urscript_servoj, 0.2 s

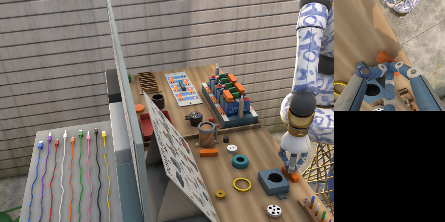R joints -30 32 23 112 -18 40 -56, 346 322 35, 0 1 -100, -50 87 1, 0, tips 0 -6 147, 6 4 147, -6 4 147. Torso joints 532. Base. Camera 858 1106 838, -12 -83 -54, -98 17 -5
servoj([-0.5191, 0.5552, 0.3992, 1.9462, -0.3179, 0.6967, -0.9828])
rq_move(255)
set_thumb([0.000, -0.006, 0.147])
set_index([0.006, 0.004, 0.147])
set_middle([-0.006, 0.004, 0.147])
set_torso([0.532])
set_base([0.000, 0.000, 0.0000])

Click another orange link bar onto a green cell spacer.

servoj([-0.4928, 0.5384, 0.4002, 1.9814, -0.3166, 0.6807, -1.0009])
set_thumb([0.000, 0.005, 0.141])
set_index([-0.008, -0.004, 0.138])
set_middle([0.008, -0.004, 0.138])
set_base([0.000, 0.000, -0.0002])
